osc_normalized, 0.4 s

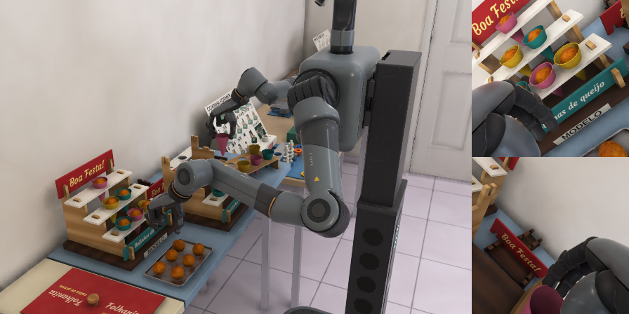R 443 -27 239, -1 0 -100, 98 17 -1, 43, tips 17 17 123, 26 77 124, 6 76 124, -13 41 61. L 410 378 112, -1 0 -100, -100 -3 1, 46, tips 16 -15 124, 26 -78 125, 6 -78 124, -13 -40 67. Base. Camera -256 1287 837, 40 -81 -42, -90 -44 -1

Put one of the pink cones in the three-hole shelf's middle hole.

[-0.263, 0.427, -0.129, -0.002, -0.003, -0.017, 0.40, 0.000, 0.000, 0.000, 0.000, 0.000, 0.000, 0.000, 0.000, 0.000, 0.000, 0.000, 0.000, 0.000, 0.000, 0.000, 0.000, 0.000, 0.000, 0.04, 0.000, 0.000, 0.000, 0.000, 0.000, 0.000, 0.000, 0.000, 0.000, 0.000, 0.000, 0.000, 0.000, 0.000, 0.000]
